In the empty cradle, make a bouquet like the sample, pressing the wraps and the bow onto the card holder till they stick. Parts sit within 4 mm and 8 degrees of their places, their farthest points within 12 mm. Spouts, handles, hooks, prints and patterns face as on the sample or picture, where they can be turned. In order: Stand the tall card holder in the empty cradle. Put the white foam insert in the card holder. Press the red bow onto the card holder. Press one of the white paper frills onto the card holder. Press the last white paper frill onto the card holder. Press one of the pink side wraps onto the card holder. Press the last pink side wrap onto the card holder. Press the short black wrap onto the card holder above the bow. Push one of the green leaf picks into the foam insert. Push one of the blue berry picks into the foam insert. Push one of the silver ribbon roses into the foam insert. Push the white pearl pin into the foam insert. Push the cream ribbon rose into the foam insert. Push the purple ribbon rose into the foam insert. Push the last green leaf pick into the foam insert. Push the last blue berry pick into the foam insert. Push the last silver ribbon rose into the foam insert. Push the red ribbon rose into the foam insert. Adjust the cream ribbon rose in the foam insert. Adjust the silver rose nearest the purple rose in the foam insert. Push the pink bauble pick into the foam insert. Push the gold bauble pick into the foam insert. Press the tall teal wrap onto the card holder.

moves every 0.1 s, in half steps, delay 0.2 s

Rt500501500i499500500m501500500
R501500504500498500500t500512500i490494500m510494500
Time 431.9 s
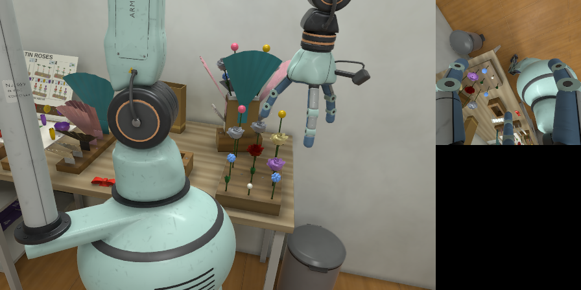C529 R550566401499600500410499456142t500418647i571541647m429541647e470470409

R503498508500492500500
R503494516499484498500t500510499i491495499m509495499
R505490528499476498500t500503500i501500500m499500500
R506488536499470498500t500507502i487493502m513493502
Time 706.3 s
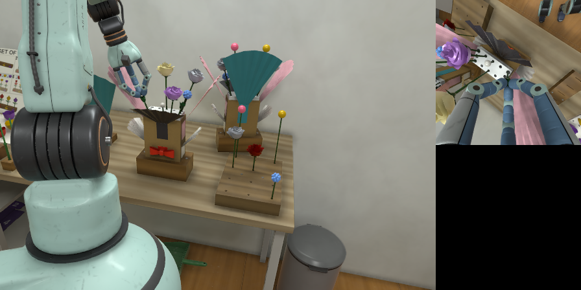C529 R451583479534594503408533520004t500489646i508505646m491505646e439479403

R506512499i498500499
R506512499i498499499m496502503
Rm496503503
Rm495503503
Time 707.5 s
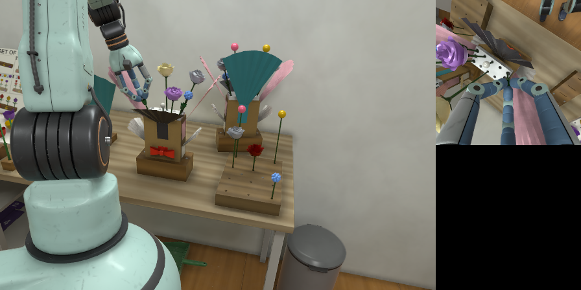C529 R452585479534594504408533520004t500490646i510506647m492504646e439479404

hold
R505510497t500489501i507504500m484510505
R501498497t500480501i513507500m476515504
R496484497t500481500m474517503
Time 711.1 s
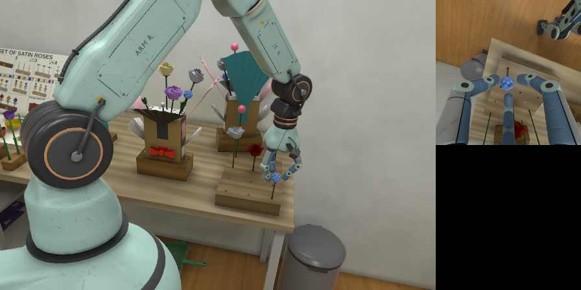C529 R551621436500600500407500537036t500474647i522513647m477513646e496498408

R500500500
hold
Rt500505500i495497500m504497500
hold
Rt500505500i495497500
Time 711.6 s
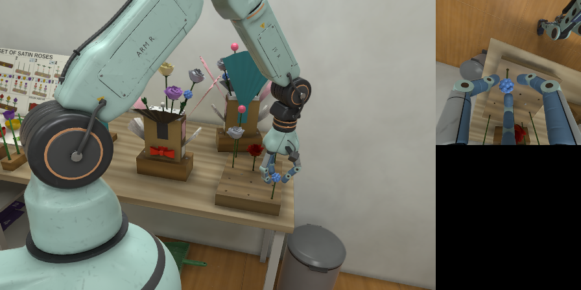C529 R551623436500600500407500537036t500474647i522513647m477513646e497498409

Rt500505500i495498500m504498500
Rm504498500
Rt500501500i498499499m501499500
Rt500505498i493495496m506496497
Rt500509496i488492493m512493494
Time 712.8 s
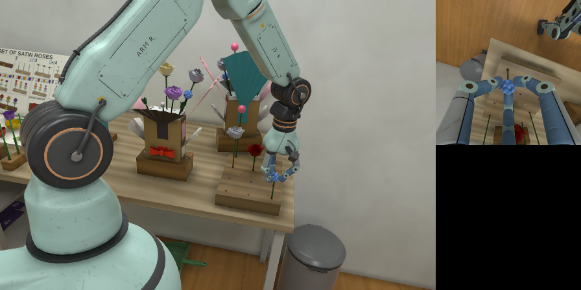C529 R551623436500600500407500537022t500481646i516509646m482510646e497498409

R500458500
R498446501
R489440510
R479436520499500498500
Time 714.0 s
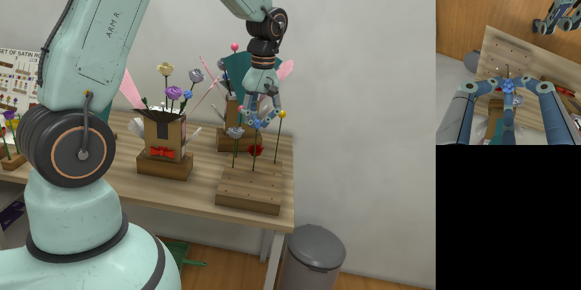C529 R534585449504600498407504536021t500481646i515508646m483510646e472481401

R431420524498498496500
R431420519498498496500
R431416515498500496500
R432416512498500496500
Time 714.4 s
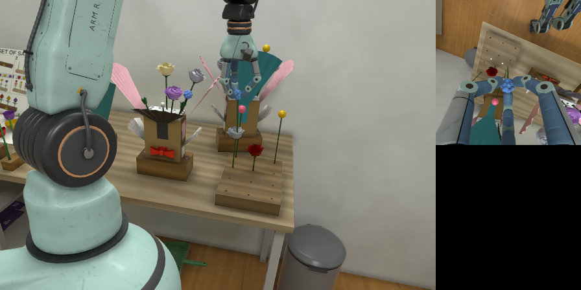C529 R521569454507600497406507535021t500481646i515508646m483510646e460476396

R436418510497500495500
R435414508497500495500
R434416507499500494500
R430418508499500494500
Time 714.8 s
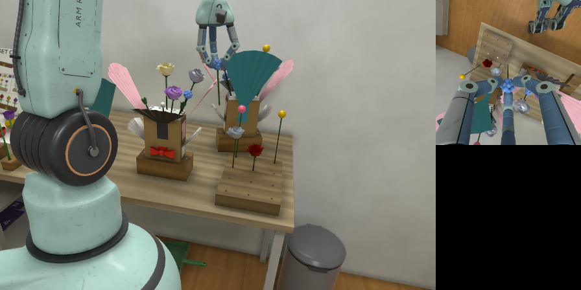C529 R504549457512599495407513534021t500481646i515508646m483510646e451473388

R432430512496502493500
R431442519496502493500
R434466529498504492500
R437494539498504492500
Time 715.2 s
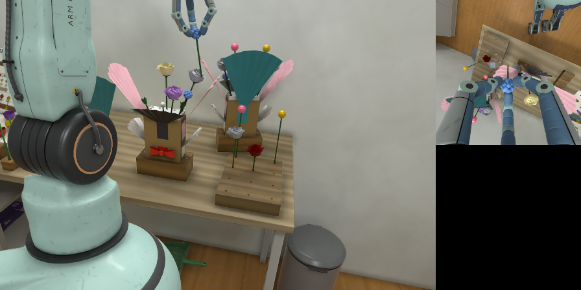C529 R490531459518598494408519535021t500481646i515508646m483510646e446471383

R438524550498504492500
R437548557499502494500
R437566557499500494500
R440572550502500495500
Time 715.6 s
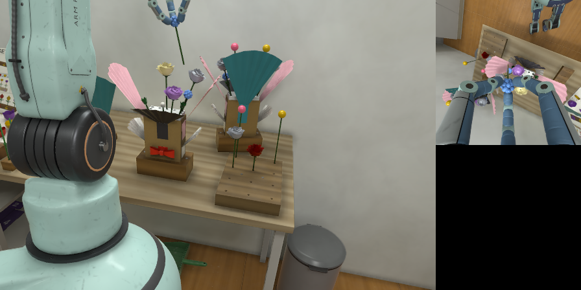C529 R476528467525597492411526537021t500481646i515508646m483510646e445473387

R440580546502500495500
R444582540
R446584534501500497500
R451582527503498496500i489494495m513491493
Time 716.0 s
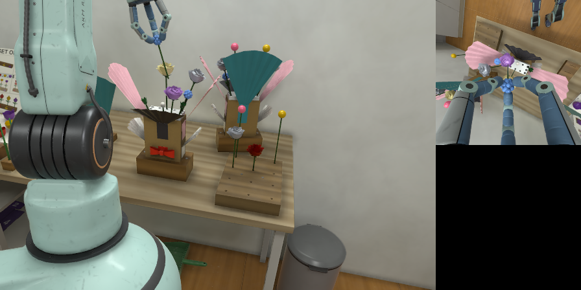C529 R462544479530595491412531537021t500481646i515508646m483510646e443476398

R462572517
R473556509502498499500
R487540505
R495526503
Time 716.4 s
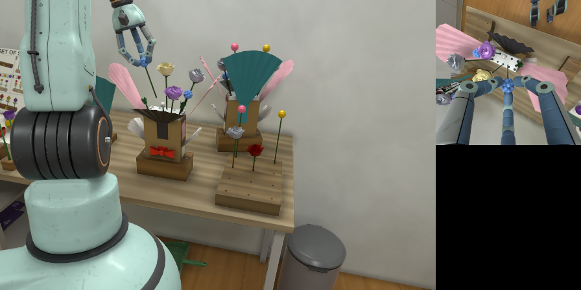C529 R452561485532594492413533537021t500481646i515508646m482510646e440480406

R498516501
R500508500
hold
hold
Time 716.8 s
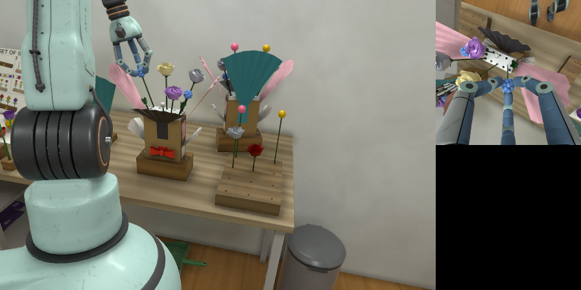C529 R450568486533594493413533536021t500481646i515508646m482510646e439481408

R500500500
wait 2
R490496498501500502500
R481494498504498504500
R487498500
R497504499
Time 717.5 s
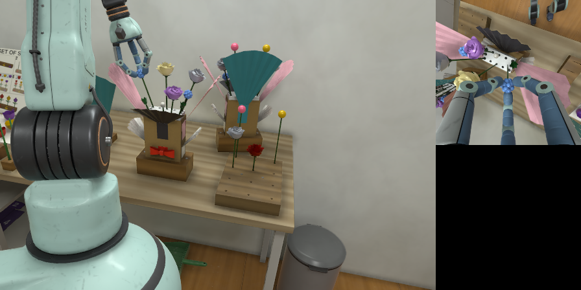C529 R450568486532594493413533536021t500481646i515508646m482510646e439481408

R503510501
R504512500
R504512500
R504510498
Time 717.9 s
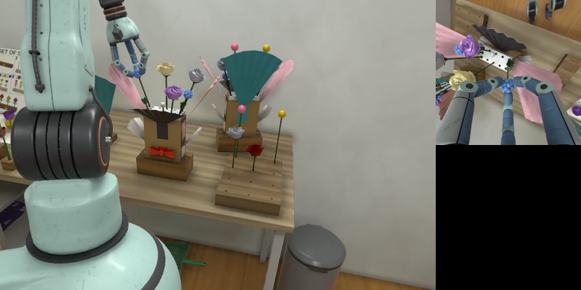C529 R448569486531595495412530536021t500481646i515508646m482510646e439481407

R504506498
R502504499
hold
hold
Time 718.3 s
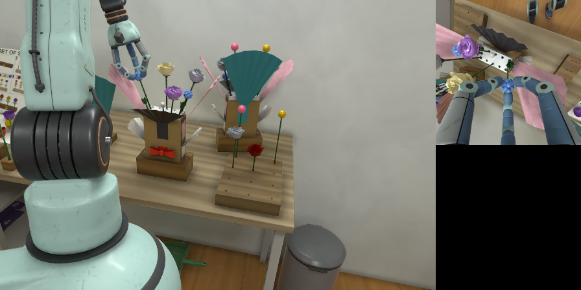C529 R448571485531595495412530536021t500481646i515508646m482510646e439481407

R503508501t500513494i485491492m517489490
R504514500t500514493i484490491
R506520499m518489489
R510526497
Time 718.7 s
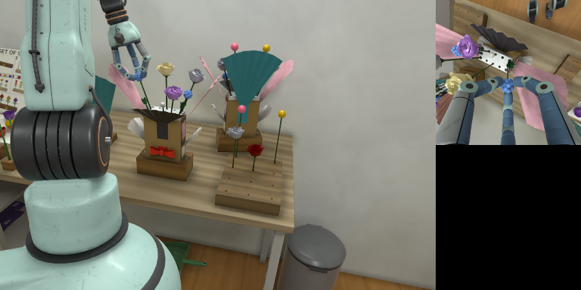C529 R449571485531595495412530536021t500481646i515508646m483509646e439481408

R510530497
R510528497
R508524498
R507520501
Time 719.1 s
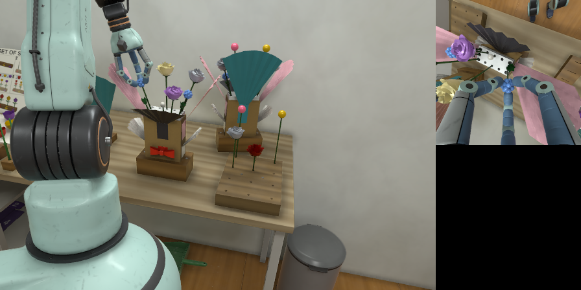C529 R450576485531595495412530536021t500481646i515508646m483510645e439482409

R506516499
R506512499
R504508500
R502506499
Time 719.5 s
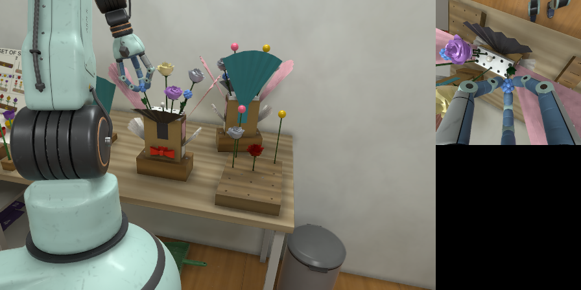C529 R451579485531595495412530536021t500481646i515508646m483510645e439482410

R502506499
Ri484491491m517488490
hold
hold
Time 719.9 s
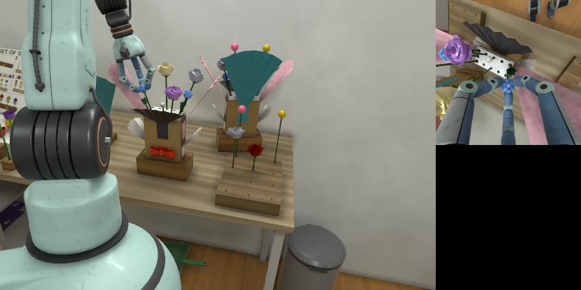C529 R451580485531595495412530536021t500481646i515508646m483510645e439482410

Rt500507497i491495496m509494496
Rt500501500i500499500m501500500
Rt500498500i502501500m498501500
Rt500496500i503502500m497502500
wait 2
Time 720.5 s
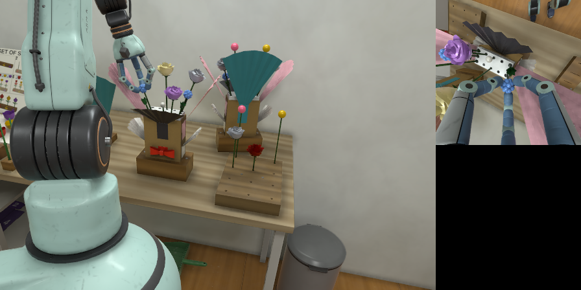C529 R451580485531595495412530536023t500480646i516509646m482510646e439482410

Ri503502500m500499500
Rm500500501
Rt500499501m499500501
Rm499501501
Ri501501500
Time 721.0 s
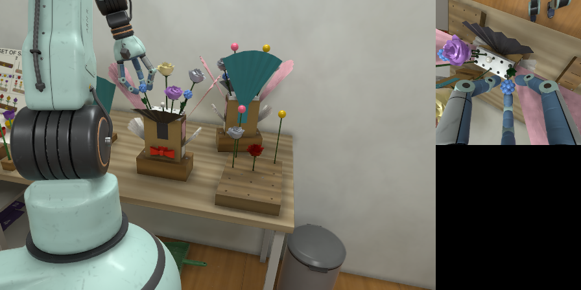C529 R452580485531595495412530536030t500477646i520511646m480511646e439482410

Rt500499500
hold
R498494501t500488500i510506500m490506500
R494482501t500487500i511507500m489507500
R489466501
R487454502
R497442499m498501500
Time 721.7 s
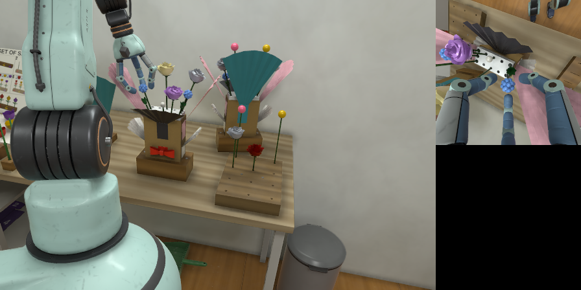C529 R451579485531595495412530536049t500466647i528516646m472516647e439482410

R517428494498500501500
R541424488497500504500
R563426484496500506500
R579436480496498506500
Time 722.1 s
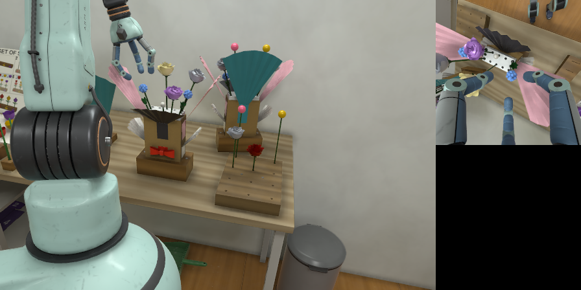C529 R450568485531595495412530536059t500462647i533519646m468519647e440480405

R593448480495496507500
R602462480494494510500
R605478482496494513500
R606496484496494513500
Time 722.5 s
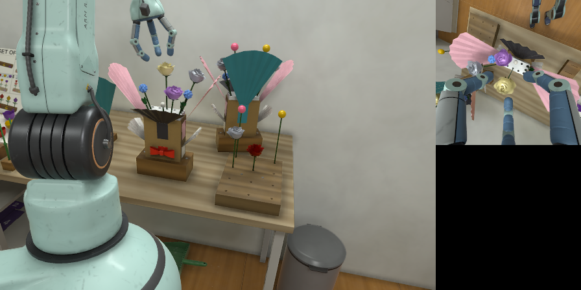C529 R467552480525597493410526534059t500462647i533519646m468519647e445477399

R609506485498492514500
R606518484500492513500
R604526483502492513500
R603540486504494512500
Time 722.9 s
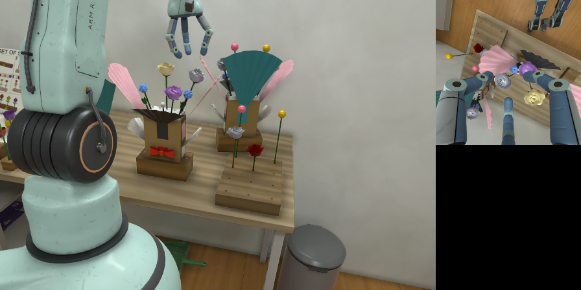C529 R490550476514599491405516528059t500462647i533519646m468519647e452477401

R597550489507494510500
R586564492506494508500
R571578498505496506500
R552590505506496504500
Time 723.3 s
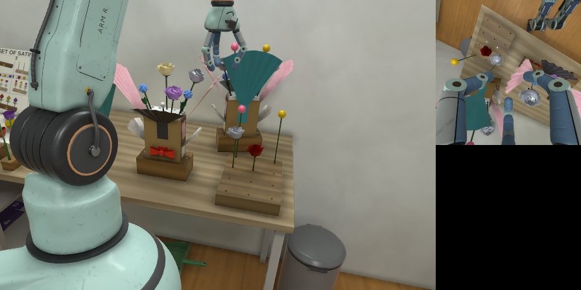C529 R510556474505600493403507524059t500462647i533519646m468519647e463481405

R536600509505498502500
R520604512
R506604512502500499500
R499592512
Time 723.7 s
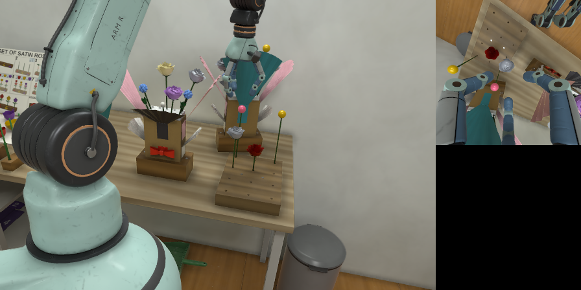C529 R524574474500600498402501521059t500462647i533519646m468519647e472487411

R496576506
R496564502
R498558501
R498548501
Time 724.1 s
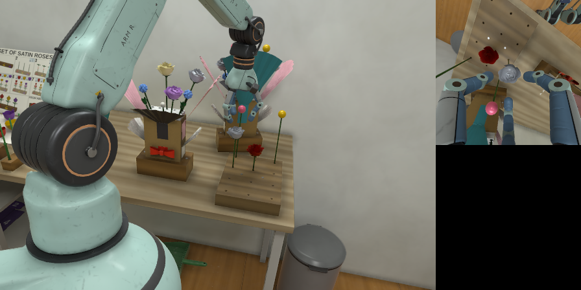C529 R525596476500600499402500521059t500462647i533519646m468519647e477493418

R498534501
R500518500
hold
hold
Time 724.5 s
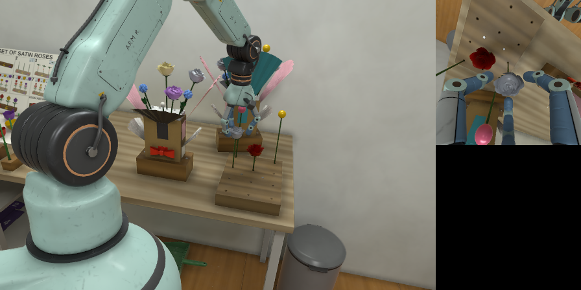C529 R525607476500600499402500521059t500462647i533519646m468519647e479497421

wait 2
Rt500506500i495497500m505497500
Rt500512500i490494500m511494500
Rt500512500i490494500m511494500
Ri490494500m506496500
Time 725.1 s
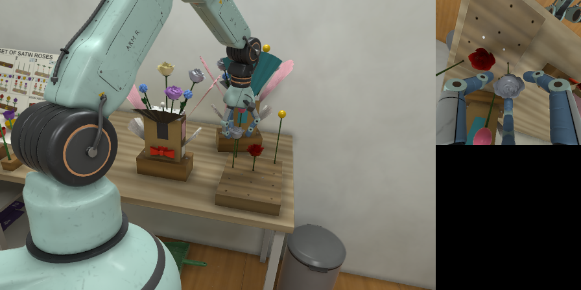C529 R525609476500600499402501521057t500463647i532519646m469518647e479497422

Rt500500499i499499499m502498498
R500502500
Rm502499498
Ri499500499
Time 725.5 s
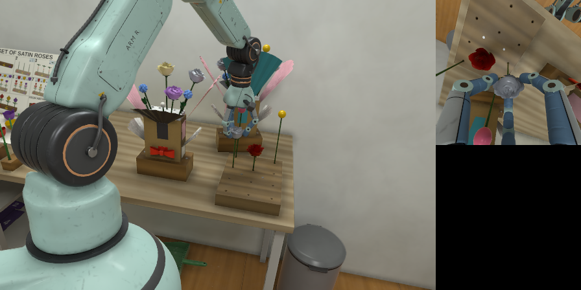C529 R525609476500600499402501521044t500470648i527516648m473515648e479497422

hold
hold
R500488500
R500472500
R500456500
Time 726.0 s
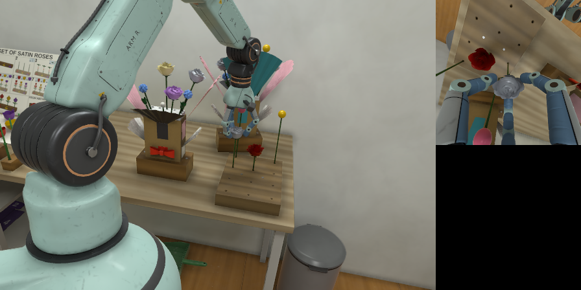C529 R525609476500600499402501521046t500469647i527516646m474515647e479497422

R501444497
R504432489
R505426479m501499500
R502418468
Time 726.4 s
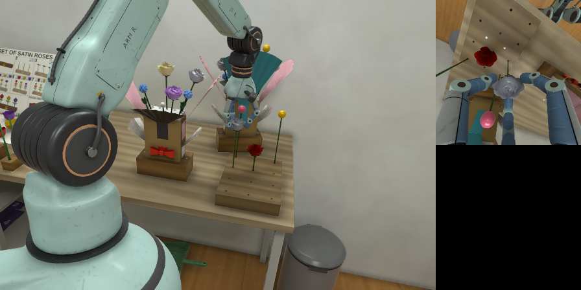C529 R525600476501600499402501521045t500469647i527516646m474515646e477494419

R496410457
R483406453
R470408455
R457416459
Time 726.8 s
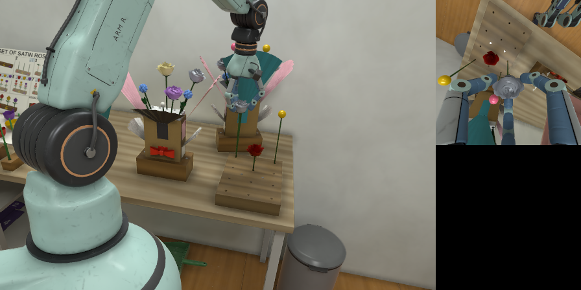C529 R525582470501600499402501521046t500469647i527516646m473515647e472486410

R443418464497498499500
R428426469
R420434475
R414442481
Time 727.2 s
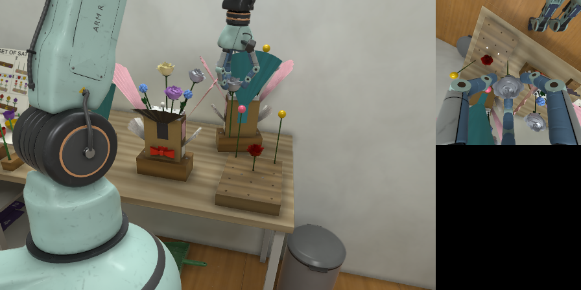C529 R516563460501600499402501521046t500469646i527516646m473515647e461477397

R409448484
R404454488496500502500
R400456493496500500500
R402460505493500499500
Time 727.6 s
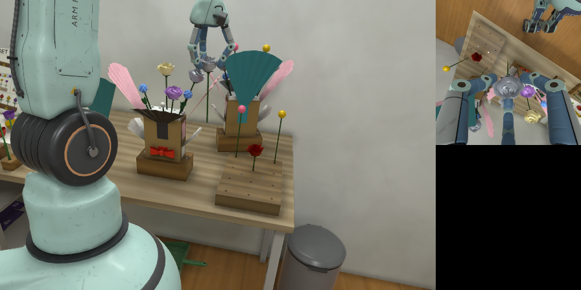C529 R498550456502600499402502520045t500470646i527516646m473515647e449472385

R404466518492498497500
R413474540490498494500
R423484560488500490500i499499500
R434498578489500488500
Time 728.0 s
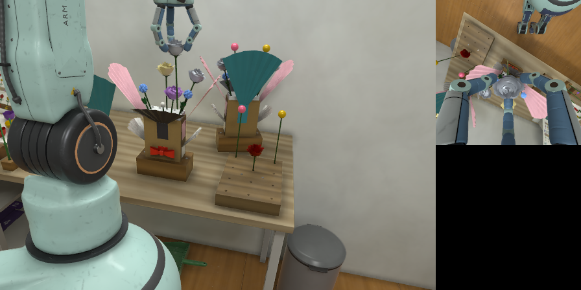C529 R479542455503600495402504520045t500470646i527516646m473515647e444471378

R440510589491500487500
R443520592493500486500
R444530589495500485500
R446540584497500486500
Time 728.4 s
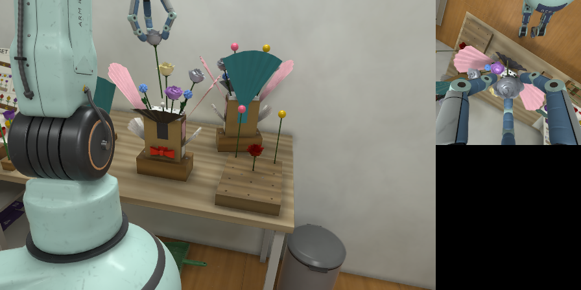C529 R462539471514598486403517519045t500470646i527516646m474515647e445474393

R450546575497500486500
R463546555499500489500
R474542538500500491500
R488530520
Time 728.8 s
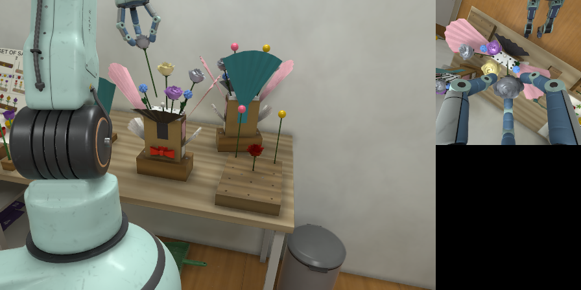C529 R452546487524595483405527518045t500470646i527516646m474515647e441484413

R494522510501500497500
R498514505
R499508503
hold
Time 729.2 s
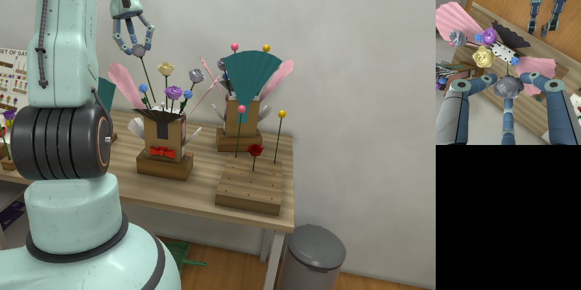C529 R447554495530594482407533518045t500470646i527516646m474515647e438489420

hold
hold
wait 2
R494504501499498503500
R487506502500498504500
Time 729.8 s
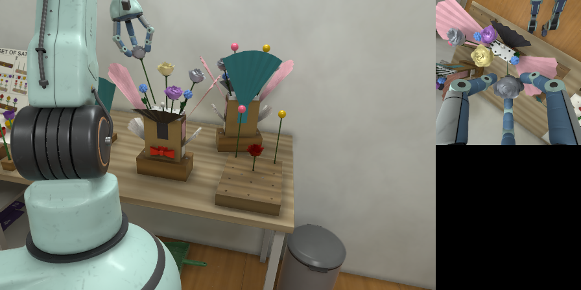C529 R447555495530594482407533518045t500470646i527516646m474515647e438489420

R491506500
R499506498
R502508499
R504510498
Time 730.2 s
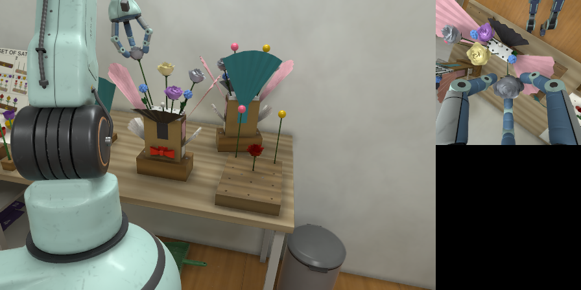C529 R446556495528594482407531517045t500470646i527516646m474515647e438489420

R504512498
R504512498
hold
R502502499t500501500
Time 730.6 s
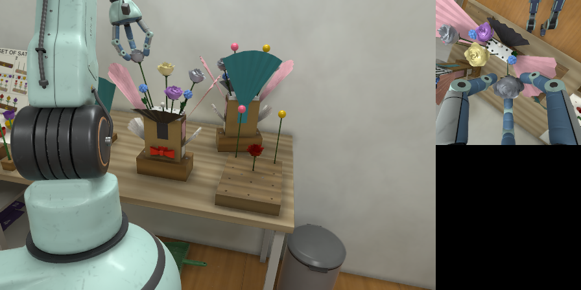C529 R446558495528594482407531517045t500470646i527516646m474515647e438489420

Rm501499500
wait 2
Rm500500499
Rt500498500i501501500m498501500
Rt500496500i502501500m497502500
hold
Rt500498500i501501500
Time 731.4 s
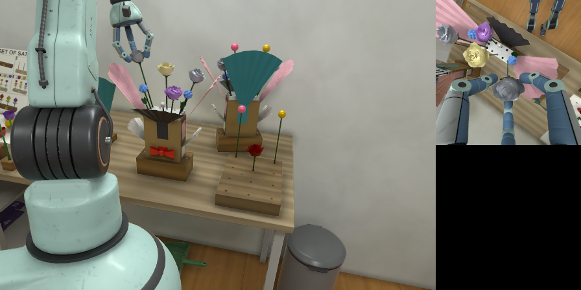C529 R447559495528594482407531517044t500470646i527515646m474515646e438489420

hold
R498494501
R496490502
R496492502
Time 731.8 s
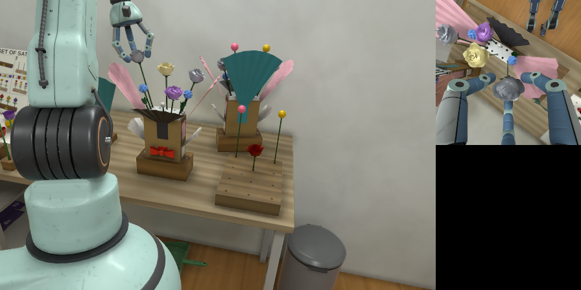C529 R447559495528594482407531517050t500467647i529516646m472516647e438489420

R498498501498500501500
hold
hold
R500496500t500498500i502501500m498501500
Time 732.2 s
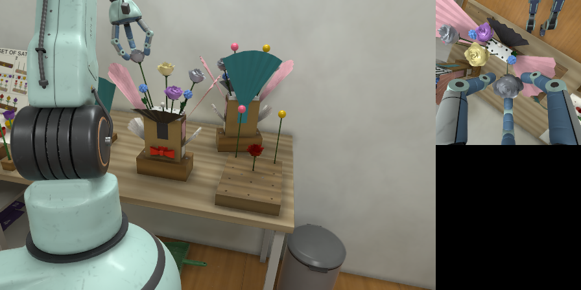C529 R446558495528594482407531517050t500467647i529517646m471516647e438489420

R498490501
R495486503m498501500
R495484503
R495486503
